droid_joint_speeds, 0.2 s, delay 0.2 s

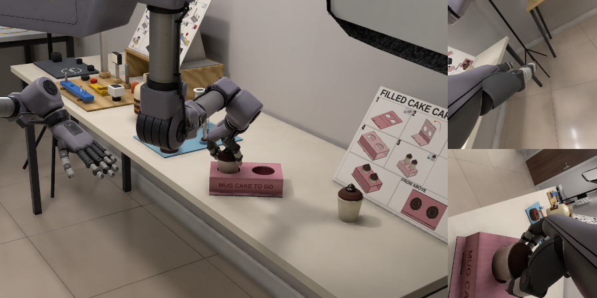R joints -1 -5 95 29 -64 -91, 468 -162 86, 41 -11 -90, 26 97 0, 58, tips 15 9 124, 24 83 125, 5 83 126, -12 42 56, -28 40 51. L joints -32 11 106 -130 80 78, 158 116 93, 0 -5 -100, 10 99 -5, 49, tips 69 -87 86, 31 -146 94, 5 -157 98, -21 -148 93, -45 -124 83. Torso joints 598. Base. Camera -999 -810 759, 85 38 -38, 42 -91 3

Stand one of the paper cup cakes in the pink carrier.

[0.01, 0.01, -0.09, 0.03, 0.07, -0.04, 0.54, -0.002, -0.044, 0.004, 0.000, 0.019, 0.001, 0.000, 0.025, 0.005, -0.001, 0.009, -0.001, 0.000, 0.000, 0.000, 0.00, 0.00, 0.00, 0.00, 0.00, 0.00, 0.49, 0.000, 0.000, 0.000, 0.000, 0.000, 0.000, 0.000, 0.000, 0.000, 0.000, 0.000, 0.000, 0.000, 0.000, 0.000, 0.000, 0.000, 0.000, 0.00]
